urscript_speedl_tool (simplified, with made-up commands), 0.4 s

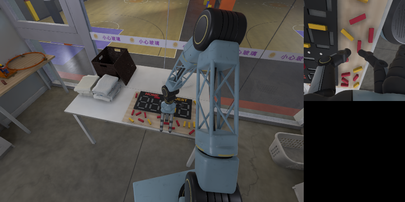R 113 856 638, 0 100 1, -14 1 -99, 20, tips 0 -22 176, 30 124 158, 0 21 178, -30 124 158. Camera 930, 0 73 68, 100 0 0

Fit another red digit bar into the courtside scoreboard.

speedl(in_tool([0.001, 0.039, 0.023, 0.01, 0.00, -0.02]), a=5)
rq_move(223)
set_thumb([0.000, -0.004, 0.000])
set_index([0.000, 0.006, -0.006])
set_middle([0.000, 0.000, 0.000])
set_ring([0.000, 0.006, -0.006])
